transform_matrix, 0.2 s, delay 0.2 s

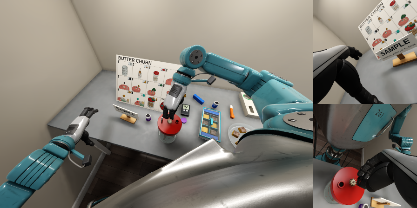R 289 -194 205, -1 0 -100, -42 91 0, 5, tips 15 34 124, 25 54 125, 7 55 125. L 419 120 142, 37 -16 -91, -84 36 -41, 96, tips 16 25 116, 21 -119 116, 4 -119 117. Base. Head -27 51. Camera 108 -34 569, 56 -28 -78, -45 -89 0
right matrix: -0.907 -0.421 -0.009 0.289 -0.421 0.907 -0.004 -0.194 0.010 0.000 -1.000 0.205; gripper: 0.005; thumb: 0.015 0.034 0.124; index: 0.025 0.054 0.125; middle: 0.007 0.055 0.125
left matrix: -0.391 -0.841 0.373 0.419 -0.920 0.356 -0.163 0.120 0.004 -0.407 -0.913 0.142; gripper: 0.096; thumb: 0.016 0.025 0.116; index: 0.021 -0.119 0.116; middle: 0.004 -0.119 0.117
base: 0.000 0.000 0.000
head: -0.463 0.898

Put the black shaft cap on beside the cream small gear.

right matrix: -0.907 -0.421 -0.008 0.289 -0.421 0.907 -0.004 -0.194 0.009 0.000 -1.000 0.198; gripper: 0.000; thumb: 0.016 0.044 0.121; index: 0.023 0.048 0.123; middle: 0.006 0.051 0.123
left matrix: -0.391 -0.841 0.373 0.419 -0.920 0.356 -0.162 0.120 0.004 -0.407 -0.913 0.142; thumb: 0.015 0.026 0.115; index: 0.021 -0.120 0.116
